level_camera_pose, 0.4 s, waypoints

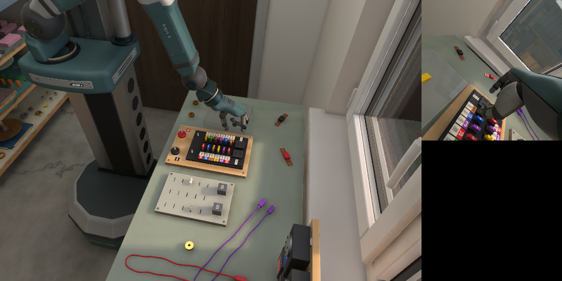R 78 738 746, 8 100 -2, 97 -9 -22, 24, tips 14 20 125, 15 74 125, 6 43 74. Base. Camera 1533, 0 73 68, 100 1 0
R520685437508600498597491478024t500500500i500500500m500500500 B500500500

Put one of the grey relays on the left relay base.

R519685436508600498597491478025 B582500500
